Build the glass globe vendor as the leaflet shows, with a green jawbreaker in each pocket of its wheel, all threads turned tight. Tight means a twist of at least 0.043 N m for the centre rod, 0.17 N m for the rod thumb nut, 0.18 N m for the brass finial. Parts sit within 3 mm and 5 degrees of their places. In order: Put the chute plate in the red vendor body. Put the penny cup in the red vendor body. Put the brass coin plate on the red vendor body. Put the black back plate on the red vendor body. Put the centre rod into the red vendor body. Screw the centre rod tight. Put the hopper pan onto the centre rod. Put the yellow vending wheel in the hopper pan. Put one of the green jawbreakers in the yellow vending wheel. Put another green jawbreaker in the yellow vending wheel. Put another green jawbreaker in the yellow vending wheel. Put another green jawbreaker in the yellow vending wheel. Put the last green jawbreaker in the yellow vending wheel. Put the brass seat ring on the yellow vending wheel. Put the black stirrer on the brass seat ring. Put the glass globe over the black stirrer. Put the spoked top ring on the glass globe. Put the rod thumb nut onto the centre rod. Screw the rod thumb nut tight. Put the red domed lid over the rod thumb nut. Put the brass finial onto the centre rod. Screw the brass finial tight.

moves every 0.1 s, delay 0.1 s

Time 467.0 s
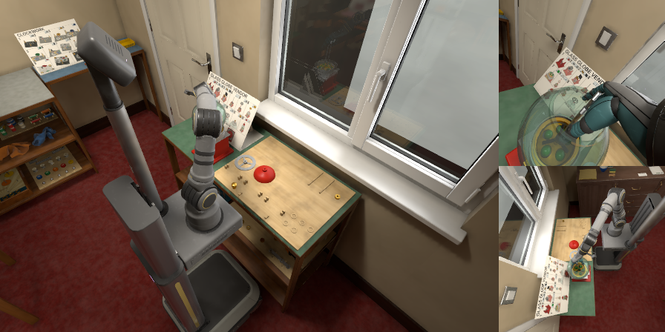C547 R450704532474595518545496589049t514498606i513584605m505537562e467643424

hold
hold
hold
hold
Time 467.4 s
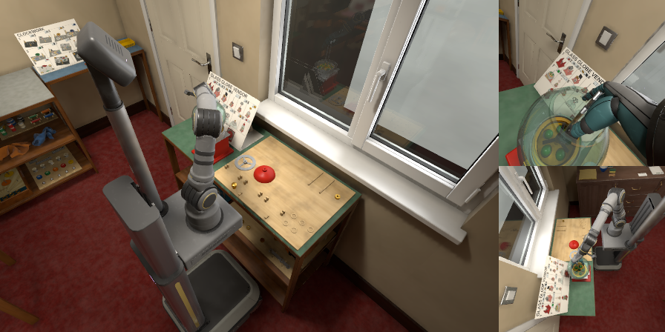C547 R450704532474595518545496589049t513499606i513584605m505537562e467643424

hold
hold
Rt502467484
hold
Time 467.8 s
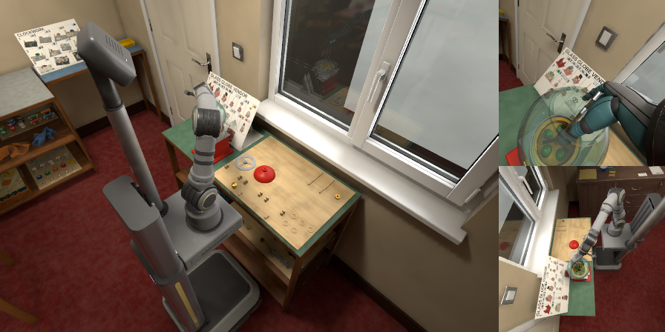C547 R450704532474595518545496589049t513498606i513584605m505537562e467643424

hold
hold
Ri502534478
Ri502534478
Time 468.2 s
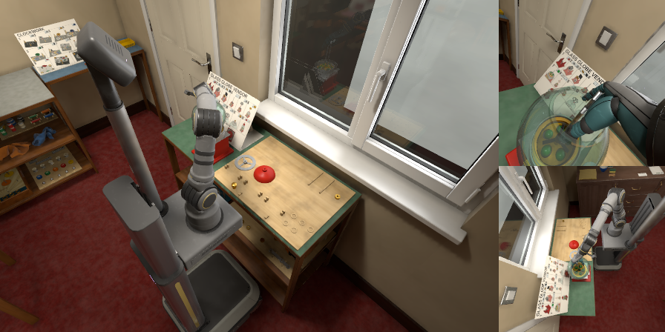C547 R450704532474595518545496589049t514499606i513584605m505537562e467643424

Ri502534478
Ri502534478
Ri502533478
hold
hold
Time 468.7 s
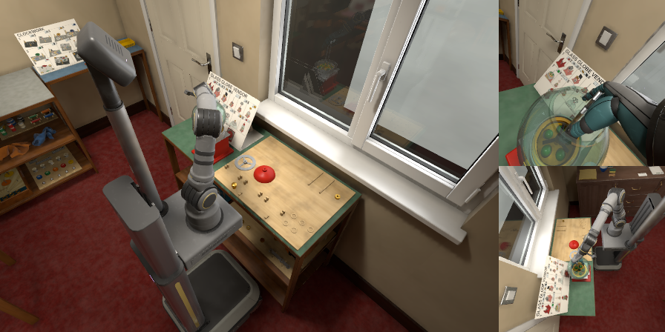C547 R450704532474595518545496589049t514498606i513584605m505537562e467643424

hold
hold
hold
hold
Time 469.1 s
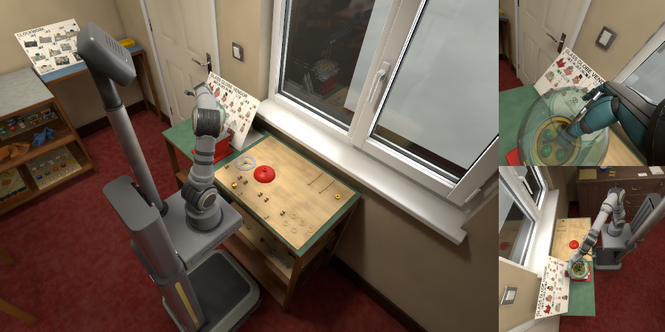C547 R450704532474595518545496589050t514497605i513584605m505537562e467643424

hold
Ri503534478
Ri503533478
hold
hold
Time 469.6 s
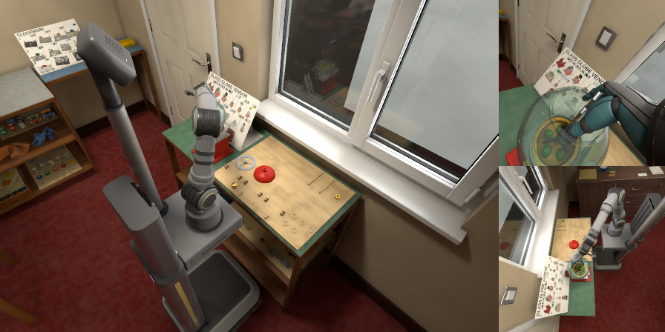C547 R450704532474595518545496589050t514498606i513584605m505537562e467643424

hold
hold
Ri502533478
hold
hold
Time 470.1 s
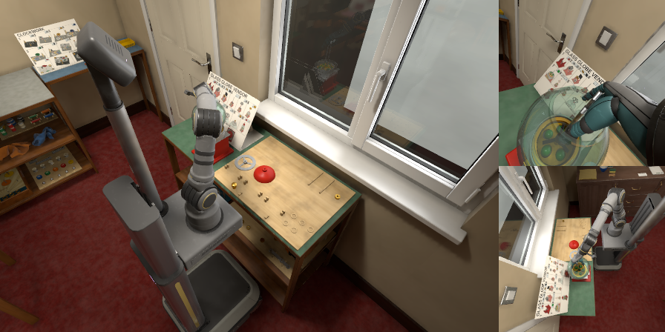C547 R450704532474595518545496589051t514497605i513584605m505537562e467643424

Ri502533478
Rt501467484
hold
Ri502533478
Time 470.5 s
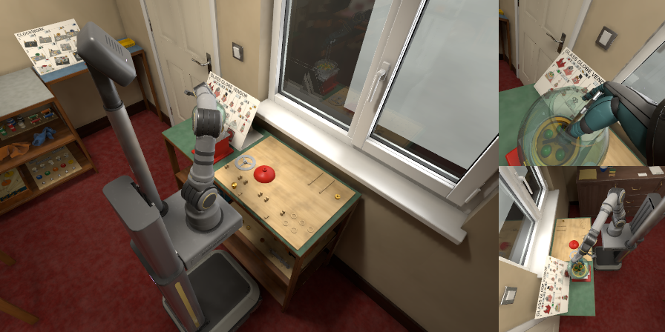C547 R450704532475595518545496589050t514498605i513584605m505537562e467643424

hold
hold
hold
hold
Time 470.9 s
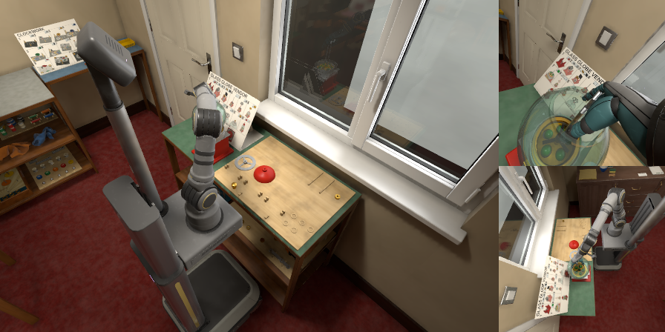C547 R450704532474595518545496589049t513499606i513584605m505537562e467643424

hold
hold
hold
hold
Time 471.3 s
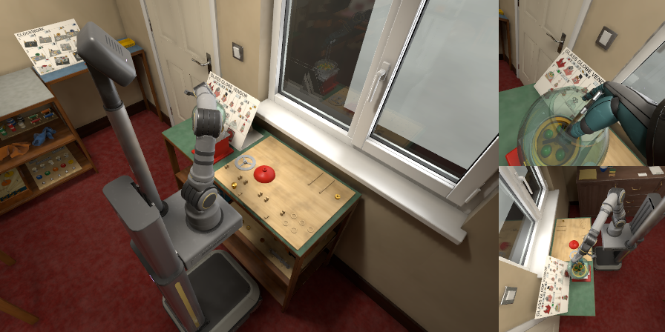C547 R450704532474595518545496589050t514498605i513584605m505537562e467643424

hold
hold
Rt502466484
hold
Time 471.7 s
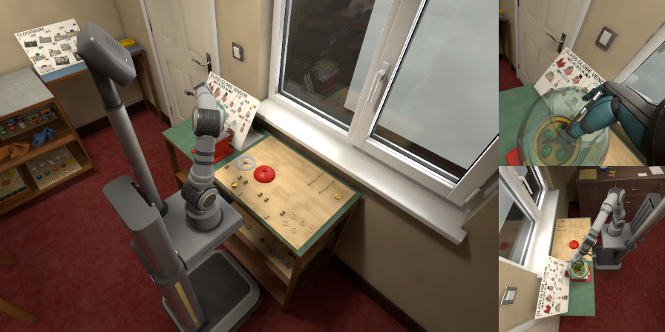C547 R450704532474595518545496589049t514499606i513584605m505537562e467643424

hold
Ri503533478
hold
hold
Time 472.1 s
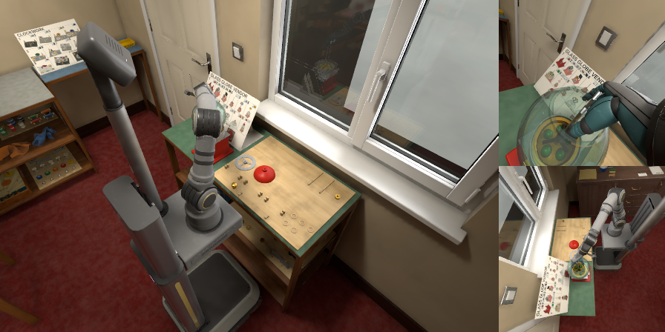C547 R450704532474595518545496589047t514501606i513584605m505537562e467643424

hold
hold
hold
hold
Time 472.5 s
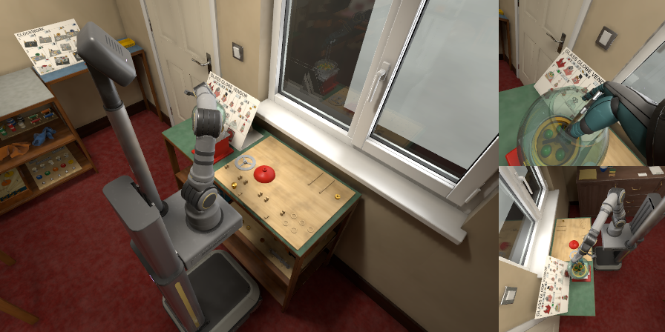C547 R450704532475595518545496589049t514499606i513584605m505537562e467643424

hold
hold
R502499499
R503500499
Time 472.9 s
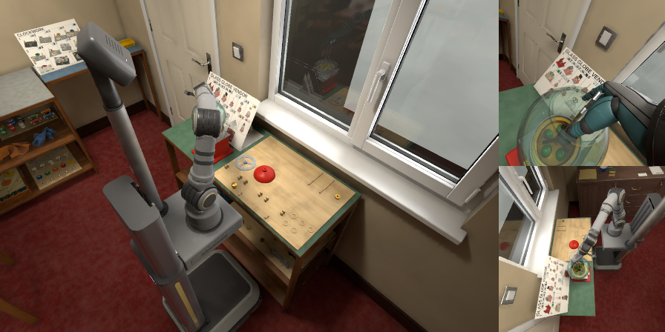C547 R450704532474595518545496589049t514499606i513584605m505537562e467643424

R503502498t501466484
R503503498
R503505498i502533478
R503505499t500465483
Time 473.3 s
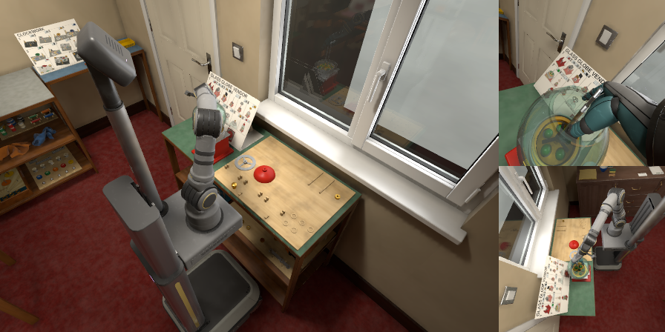C547 R450706532475595518545496589047t514501606i513584605m505537562e467643424

R502506499
R502505499
R502503499
R502501499
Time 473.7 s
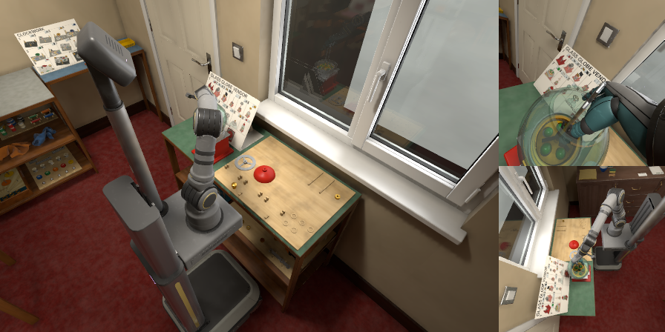C547 R451708532474595518545496589051t513496605i513584605m505537562e467643425

Rt502468484
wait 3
Ri501533478
Ri501533478
hold
Ri501533478
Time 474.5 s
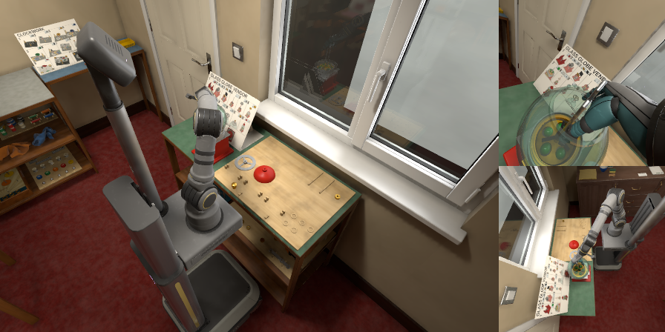C547 R451709532475595518545495589050t514498606i513584605m505537562e467643425

Ri501533478
Ri501533478
Ri501533478
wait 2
R502499499i501533478
Ri501533478
Rt500467484
Ri501533478
Ri501533478
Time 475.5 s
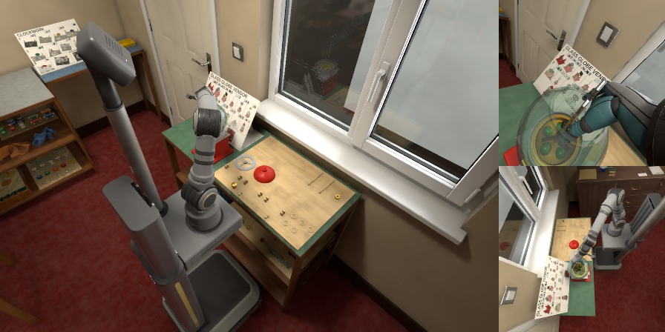C547 R451709531475595518545495589048t514500606i513584605m505537562e467643425

Ri501533478
Rt500466483i501533478
Ri501533478
Ri501533478
Ri501533478
Ri501533478
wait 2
Ri502533478
Rt501468484i502533478
Ri502533478
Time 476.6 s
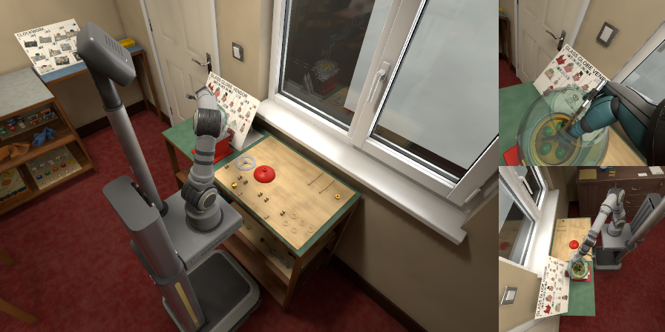C547 R451709531474595518545496589052t513497605i513585605m505537562e467643425

Rt500490496i500510496
Rt499502499i500495500
Rt499506499i500490500
Rt499507499i500490500
Rt499506499
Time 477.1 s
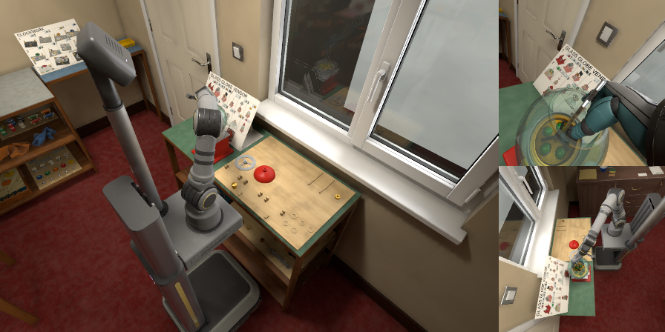C547 R451709531475595518545495589040t513503605i513576607m505537562e467643425

Rt500501499i500494499
Rt500502500i500497500
Rt500503500i500496500
Rt500501500i500499500
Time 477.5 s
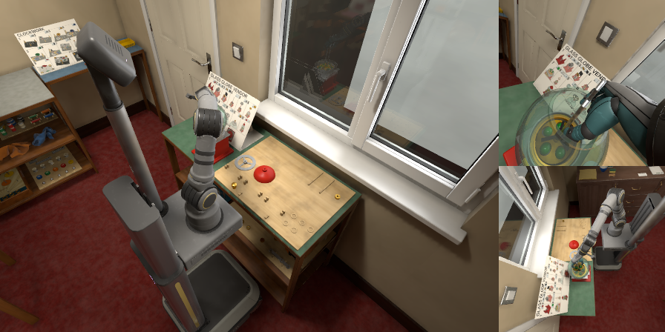C547 R451709531475595518545496589034t513507605i513570606m505537562e467643425

Rm500500499
Rm501500500
Rt500501500i500499500m501500500
Rm500500499
Ri500498500
Ri500501500m499500501
Rt500501500i500501500m500500501
Ri500501500
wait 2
R501495500
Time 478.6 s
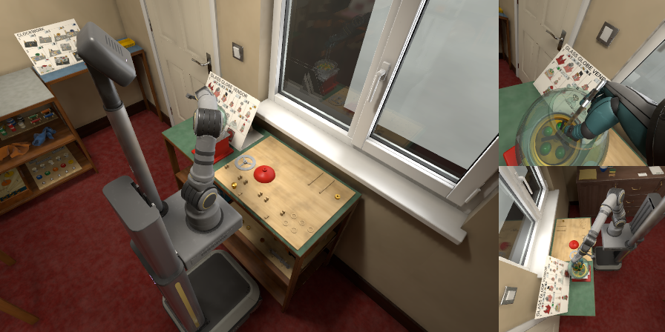C547 R451709531475595518545495589030t513510605i513569606m505537562e467643424

R501489499
R503479498
R506471497
R515470493
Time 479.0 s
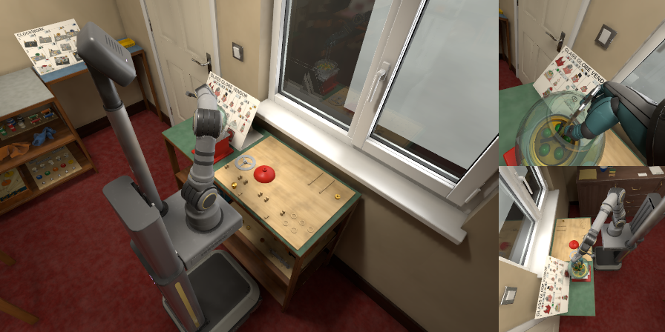C547 R452704531475595518545495589030t513510605i513569606m505537562e467642423

R523473489
R525480488
R522487489
R515493493
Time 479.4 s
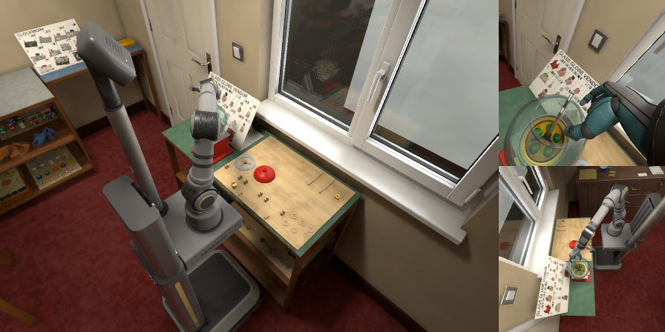C547 R458696528475595518545495589030t513510605i513569606m505537562e466641418

hold
hold
hold
hold
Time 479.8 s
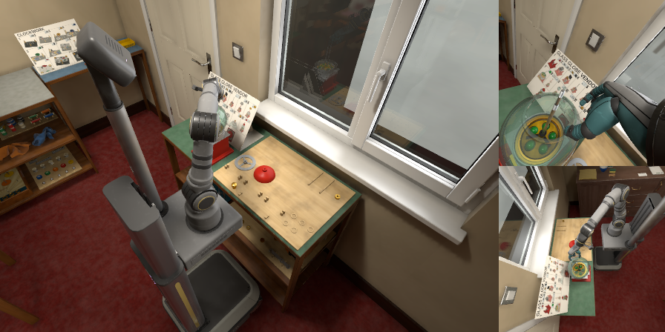C547 R460696527475595518545496589030t513510605i513569606m505537562e466640417

hold
Rt500498500i501503500m500500503
Rt500493501i503510501m499504519
Rt500485500i504513500m499524537
Rt500484499i505516498m499544537
Rt500490499i505511498m500543522
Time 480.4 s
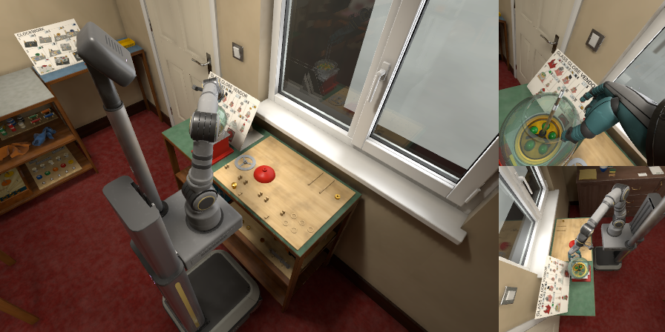C547 R460696527475595518545496589069t513494605i518585605m504566603e466640417

Rt500493498m502528506
Rm501513500
Rm501508500
hold
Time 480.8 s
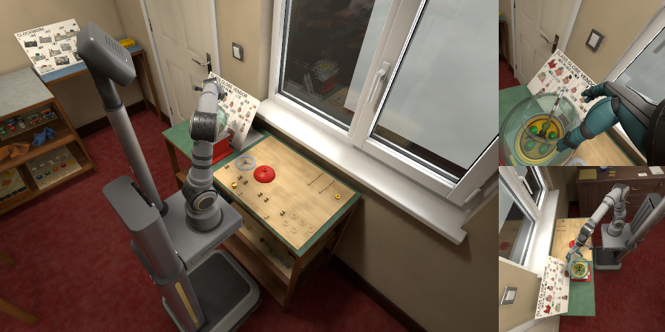C547 R460696527475595518545495589081t513490603i520589604m505587605e466640417

Rm500503500
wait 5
R506502499500499499500t500508501i500495501m500497500
R513505499500497498500t500514501i500489501m500492500
R525515500499492496500t500516501i500486501m500488500e521505504
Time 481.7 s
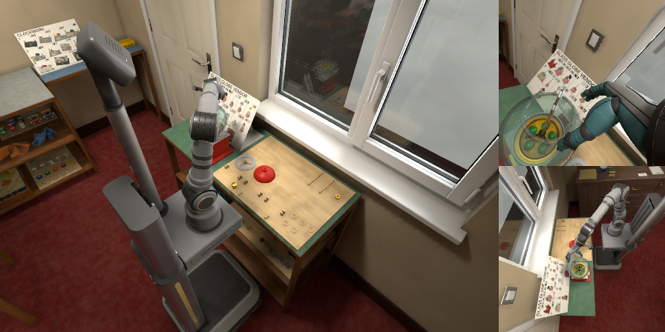C547 R461696527475595517544495590075t513497604i520583605m505586605e466640417

R536527501498486494500t500514500i500488500m500488500e534510508
R545542500497479491500t500513500i500489500m500488500
R548555496497473489500t500506500i500489500m500488500
R545565489497470487500t500506500i500496500m500488500
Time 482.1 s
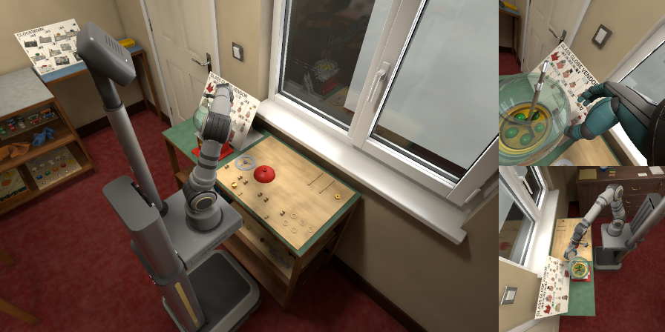C547 R476710526482598509521495598043t513512604i520566606m505569605e479645420

R540571482497470487500i500495500m500495500
R534574476497473488500t500499500i500499500m500500499
R529575472497476489500t500508499i499493499m500497499
R525577469498480491500t500501500i500498500m500497500
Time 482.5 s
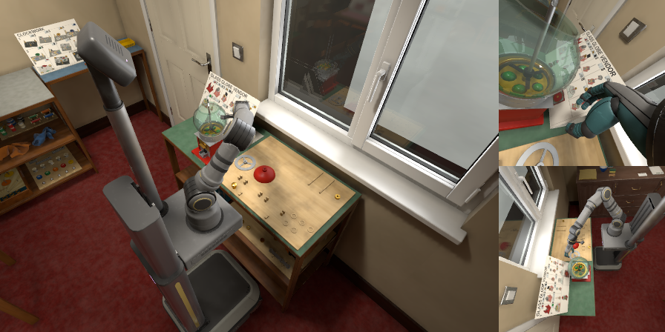C547 R486731520492600503495497600037t513515604i520563605m505565605e495654421

R522577469498484493500t500506500i500497500m500497500
R519576471499488495500t500498500i500501500
R517570475499492497500i500501500
R513556482499495498500
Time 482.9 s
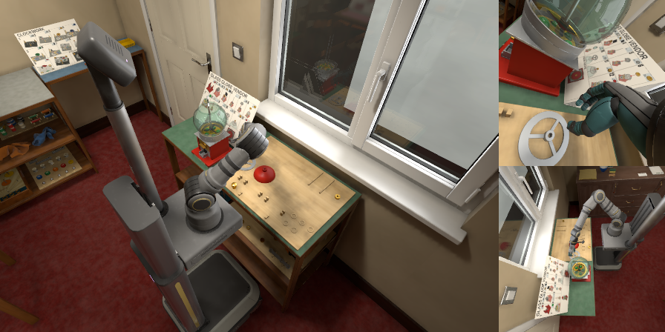C547 R493755511499600500479499598032t513517604i520562605m505562605e504664421

R508539489
R504522494500499499500
hold
hold
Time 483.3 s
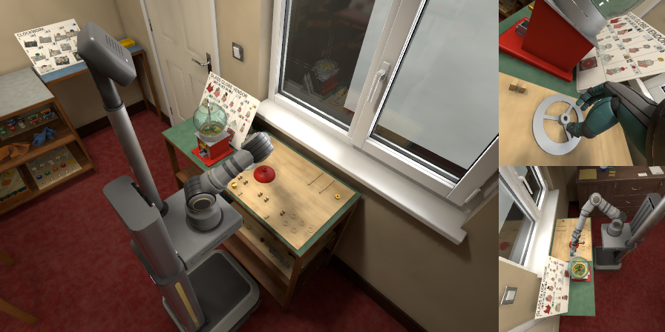C547 R495765508500600500477500597034t513516604i520562605m505562605e507668423

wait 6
R500500500
hold
hold
hold
R500503500
R500507501
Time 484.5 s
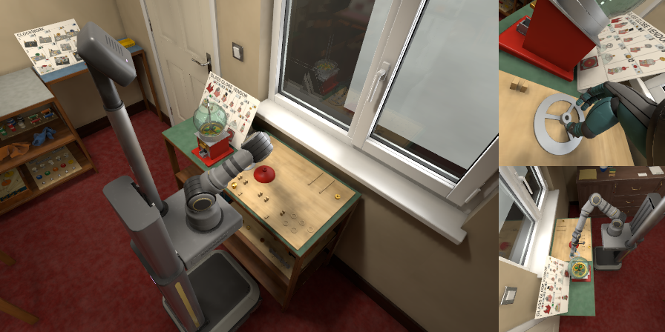C547 R495765508500600500477500597034t513516604i520562605m505562605e506668423

R500514501500499500500
R500519502
R500520501
R500518501
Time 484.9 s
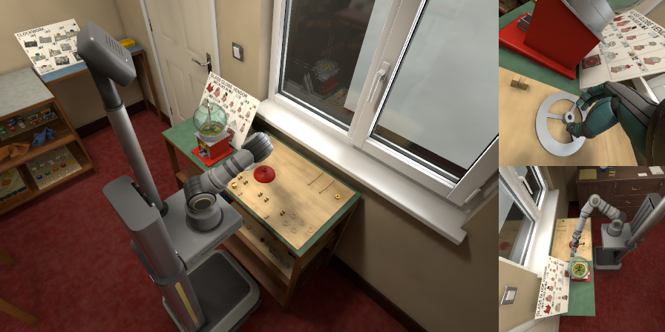C547 R494770509500600500476500597034t513516604i520562605m505562605e507671426

R500512500
R500507499
hold
hold
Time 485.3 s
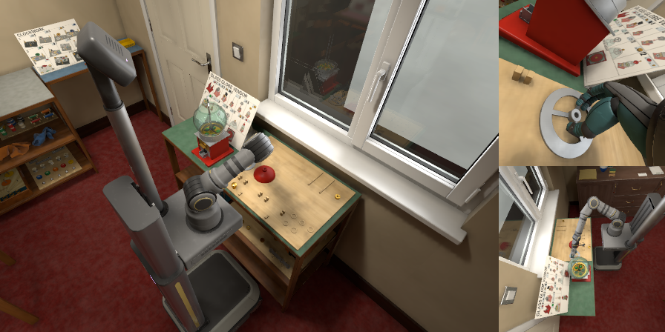C547 R494774509500600500476500597034t513516604i520562605m505562605e507673427

hold
Rt500502501i500497500m500498501
Rt500504501i500495500m500496501
Rt500504500i500495500m500495500
R501501500t500505500i500495500m500495500
